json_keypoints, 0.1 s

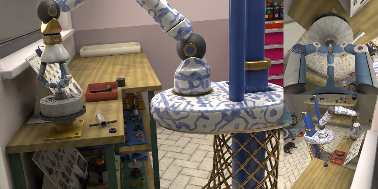R 542 118 960, 0 0 -100, -96 -27 0, 14, tips 0 -15 132, 12 7 132, -13 7 132. Camera 325 1209 1225, -5 -96 -28, -99 8 -7
{"arm": {"points": [541.7, 118.2, 1079.5, 557.9, 122.4, 959.5, 525.5, 113.2, 959.5], "thumb": [0.0, -15.4, 131.8], "index": [12.4, 6.7, 132.1], "middle": [-13.2, 7.2, 131.9]}}

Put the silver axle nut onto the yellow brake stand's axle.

{"arm": {"points": [541.8, 118.4, 1075.2, 551.4, 120.6, 955.2, 532.2, 115.2, 955.3], "thumb": [0.0, -8.4, 127.7], "index": [2.2, 1.2, 125.0], "middle": [-3.2, 1.8, 125.0]}}
